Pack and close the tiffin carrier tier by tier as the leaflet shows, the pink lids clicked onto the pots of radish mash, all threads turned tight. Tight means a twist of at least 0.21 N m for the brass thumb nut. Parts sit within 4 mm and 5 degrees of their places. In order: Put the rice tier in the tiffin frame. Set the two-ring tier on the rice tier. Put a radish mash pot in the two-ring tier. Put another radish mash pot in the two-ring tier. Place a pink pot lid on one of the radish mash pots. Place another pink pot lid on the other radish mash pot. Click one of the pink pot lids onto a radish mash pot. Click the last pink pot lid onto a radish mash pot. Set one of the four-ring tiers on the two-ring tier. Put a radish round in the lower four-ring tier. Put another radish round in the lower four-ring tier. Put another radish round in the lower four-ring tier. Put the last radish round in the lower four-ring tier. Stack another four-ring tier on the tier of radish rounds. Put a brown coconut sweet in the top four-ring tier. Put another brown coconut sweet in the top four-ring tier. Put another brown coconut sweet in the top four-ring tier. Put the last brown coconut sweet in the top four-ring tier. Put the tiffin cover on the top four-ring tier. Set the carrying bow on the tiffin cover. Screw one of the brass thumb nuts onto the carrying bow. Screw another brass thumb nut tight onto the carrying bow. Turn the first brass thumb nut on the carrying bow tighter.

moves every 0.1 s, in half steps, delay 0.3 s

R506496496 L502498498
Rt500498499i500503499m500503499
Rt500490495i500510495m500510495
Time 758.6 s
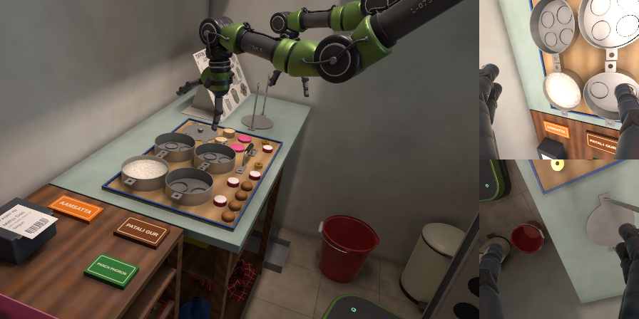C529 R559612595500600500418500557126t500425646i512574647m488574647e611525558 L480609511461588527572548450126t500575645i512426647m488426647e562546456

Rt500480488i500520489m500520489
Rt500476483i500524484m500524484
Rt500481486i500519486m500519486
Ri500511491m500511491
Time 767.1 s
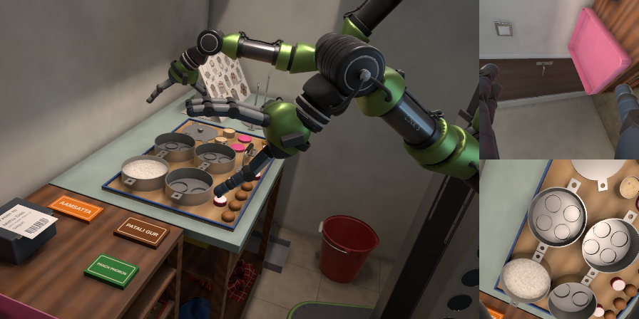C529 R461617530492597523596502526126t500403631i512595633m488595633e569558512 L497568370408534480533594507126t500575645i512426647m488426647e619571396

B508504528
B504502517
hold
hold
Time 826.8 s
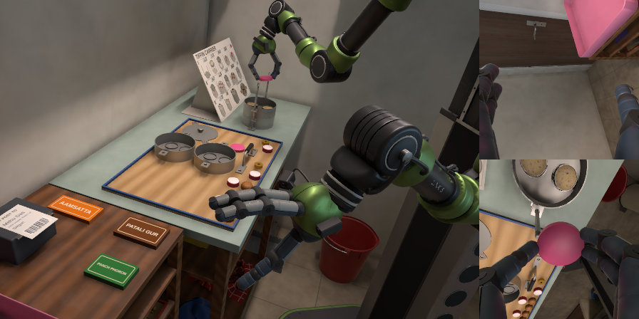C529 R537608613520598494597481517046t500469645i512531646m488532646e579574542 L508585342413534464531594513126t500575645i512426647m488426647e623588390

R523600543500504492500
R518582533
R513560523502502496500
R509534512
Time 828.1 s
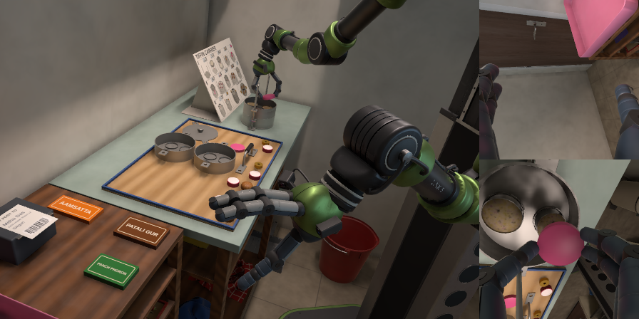C529 R544632628530595491595471512046t500469645i512531646m488532646e577564556 L508585342413534464531594513126t500575645i512426647m488426647e623588390

R502534500
R502524500t500509499i500492499m500491499
Rt500503500i500497500m500497500
Rt500499500i500501500m500501500
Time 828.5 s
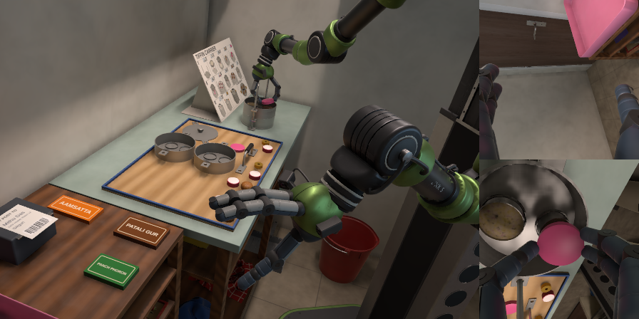C529 R543638628529595490595472512046t500469645i512531646m488532646e576563557 L508585342413534464531594513126t500575645i512426647m488426647e623588390

Rt500498500i500502500m500502500
Ri500503500m500502500
R502498498
Ri500501500m500501500
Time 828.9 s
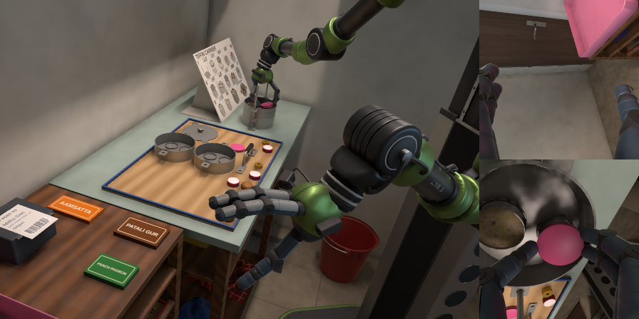C529 R543642628529595490595472512049t500467645i512532647m488533647e576561559 L508585342413534464531594513126t500575645i512426647m488426647e623588390

Rt500499500
Rt500498500i500501500
hold
hold
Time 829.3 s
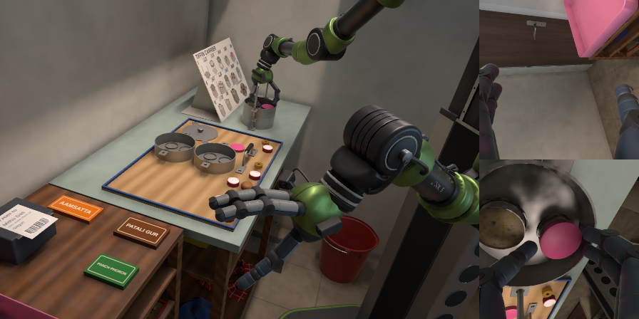C529 R543642628529595490595472512052t500465645i512534647m488535647e576561559 L508585342413534464531594513126t500575645i512426647m488426647e623588390

hold
R502482498
R502462498500500502500t500496500i500504500m500504500
R504430498502502506500
R504406498505502510500m500503500
R504388492505500516500
R499380482505496518500
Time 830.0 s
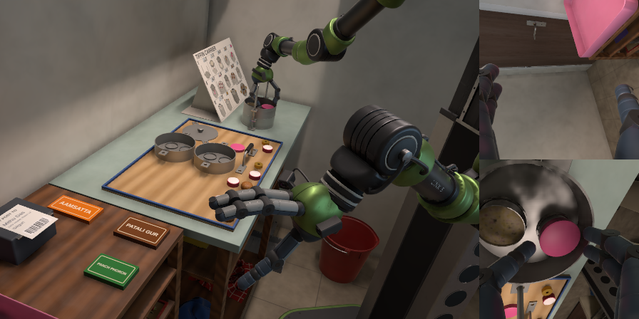C529 R543640628529595490595472512055t500464645i512535647m488536647e576562558 L508585342413534464531594513126t500575645i512426647m488426647e623588390

R490386459505486520500
R480398437505476520500
R473426415503468518500
R468454406501462518500
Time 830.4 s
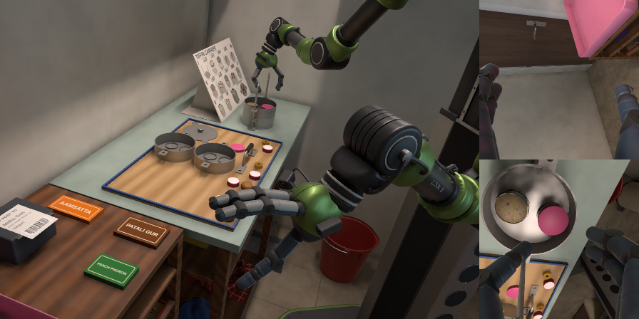C529 R543625628523597492597478511060t500461645i512538647m488538647e579567553 L508585342413534464531594513126t500575645i512426647m488426647e623588390

R466496400501460518500
R464532398499458518500
R464560398499458516500
R464574398499458514500
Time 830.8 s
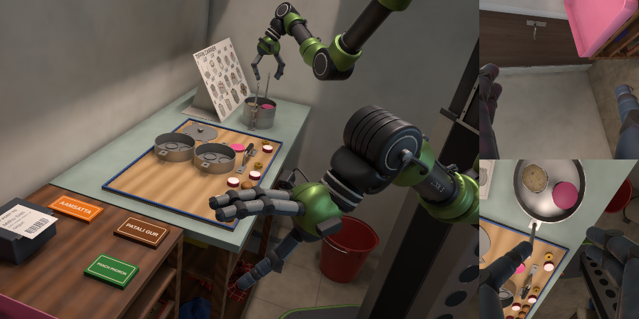C529 R538609616511599499596490526060t500461645i512538647m488538647e581573544 L508585342413534464531594513126t500575645i512426647m488426647e623588390

R464578400498458508500
R464580400498458504500
R462580400498460502500
R462580398498460502500
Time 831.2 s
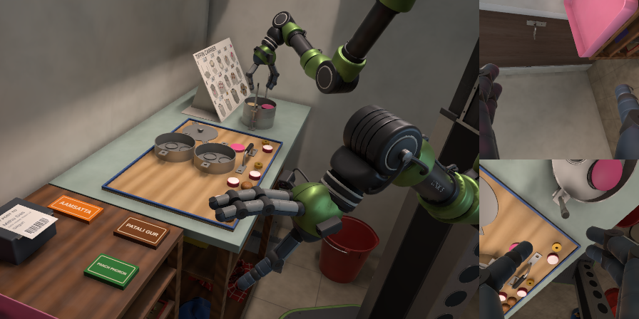C529 R532617599502600501587498549060t500461645i512538647m488538647e584580532 L508585342413534464531594513126t500575645i512426647m488426647e623588390

R462580398498460502500
R464580400500458500500
R466576406500460500500
R469570414500464500500
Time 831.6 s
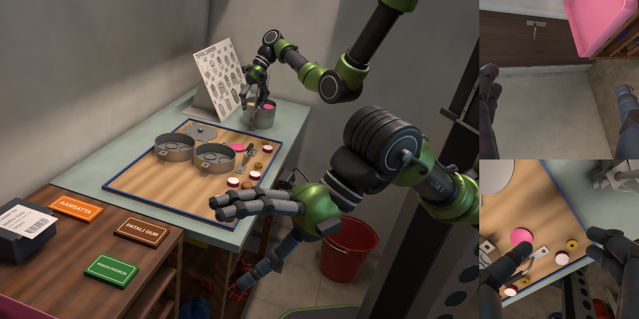C529 R525631582500600500573500568060t500461645i512538647m488538647e585583522 L508585342413534464531594513126t500575645i512426647m488426647e623588390

R476554431498472502500
R483538451498480502500
R492522470500488502500
hold
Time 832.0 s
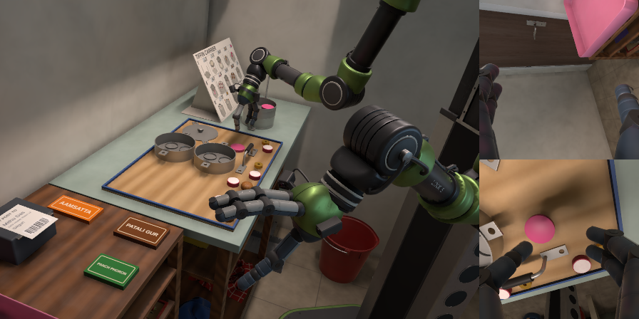C529 R518644566501600500555499583060t500461645i512538647m488538647e585585516 L508585342413534464531594513126t500575645i512426647m488426647e623588390

R502502494500498500500
hold
hold
R500514500
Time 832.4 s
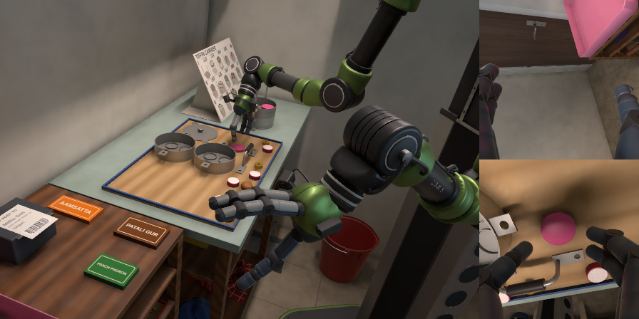C529 R516649560500600500547500588060t500461645i512538647m488538647e585585514 L508585342413534464531594513126t500575645i512426647m488426647e623588390

R500532500
R500550500
R500556500
R500548500
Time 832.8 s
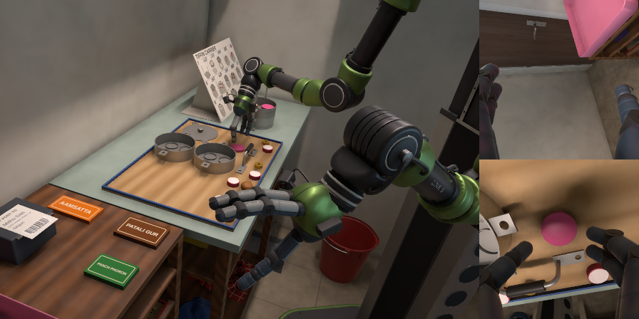C529 R516650560500600500547500588060t500461645i512538647m488538647e584585514 L508585342413534464531594513126t500575645i512426647m488426647e623588390

R500534500
R502518500
hold
hold
